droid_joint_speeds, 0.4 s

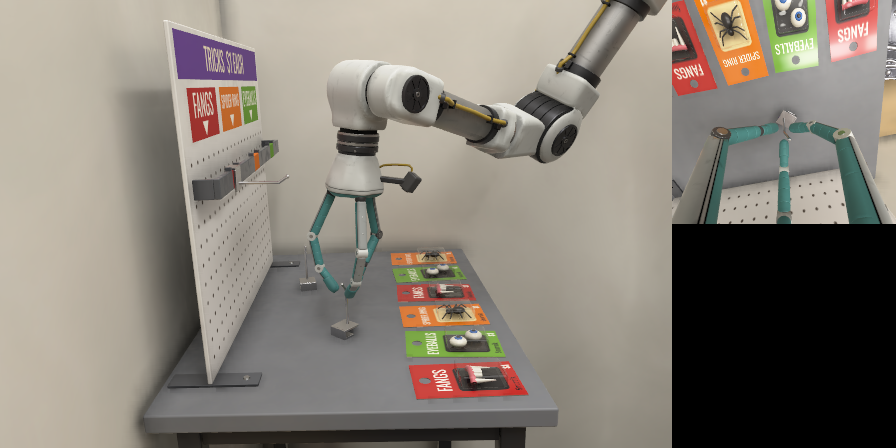R joints 24 16 -24 92 19 -102 -5, 580 -244 896, 11 -4 -99, 88 47 8, 20, tips 0 -17 200, 14 8 200, -15 9 200. Torso joints 546. Base. Camera 808 487 1192, -28 -93 -25, -95 30 -5

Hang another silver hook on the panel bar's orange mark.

[0.10, -0.04, -0.02, -0.34, 0.10, 0.07, -0.08, 0.91, 0.000, 0.000, 0.002, 0.003, 0.002, 0.002, 0.001, -0.001, 0.002, 0.000, 0.000, 0.000, 0.000]
